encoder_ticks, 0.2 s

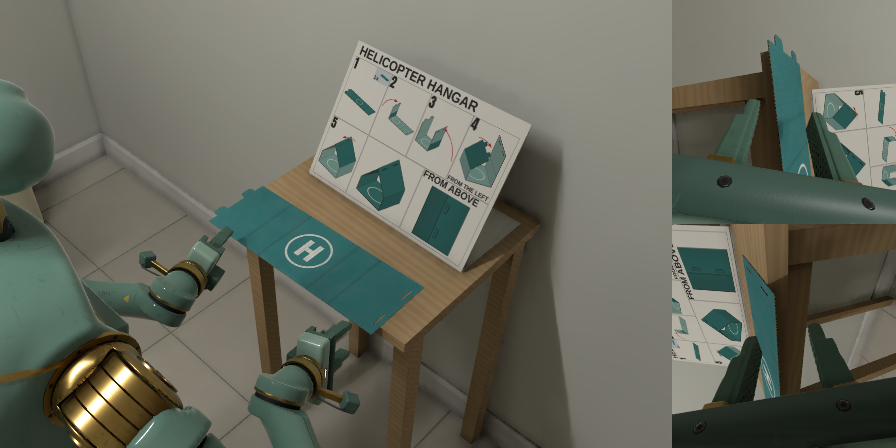R joints 32 55 -62 127 -8 -61 -3, 505 -184 12, 90 23 -37, -32 -21 -92, 44. L joints 27 16 -58 111 -18 -113 -4, 510 145 21, 87 43 -23, 38 -31 87, 44. Torso joints 240. Base. Camera -66 -723 1008, 53 51 -68, 69 -72 -1
2410,2669,1346,3498,1953,1359,2016,44,2353,2234,1386,3314,1841,767,2008,44,240,0,0,2048

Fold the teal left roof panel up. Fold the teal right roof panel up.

2410,2668,1346,3497,1951,1359,2017,44,2333,2204,1407,3260,1781,760,2099,44,240,0,0,2048
